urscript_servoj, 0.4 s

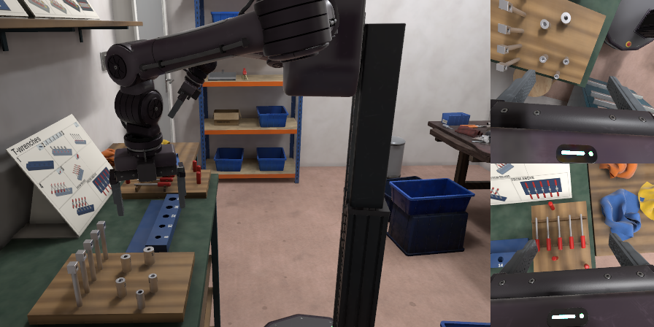R joints 40 59 -43 113 -67 -37 109, 544 -233 275, 56 10 -82, 18 -98 0, 110. L joints 76 90 -89 109 -74 1 42, 372 419 225, 3 -11 -99, -92 -39 2, 110. Torso joints 915. Base. Camera 71 1086 568, 15 -93 -34, -99 -16 -1
servoj([0.7060, 1.0271, -0.7430, 1.9796, -1.1660, -0.6481, 1.8999]) # right
rq_move(0) # right
servoj([1.3220, 1.5627, -1.5495, 1.9032, -1.2930, 0.0205, 0.7315]) # left
rq_move(0) # left
set_torso([0.915])
set_base([0.000, 0.000, 0.0000])

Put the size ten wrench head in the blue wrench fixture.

servoj([0.7125, 1.0319, -0.7554, 1.9795, -1.1577, -0.6454, 1.9004]) # right
servoj([1.7003, 1.4855, -1.9657, 1.8745, -1.3017, -0.0511, 0.5931]) # left
set_torso([0.916])
set_base([0.000, 0.000, 0.0002])
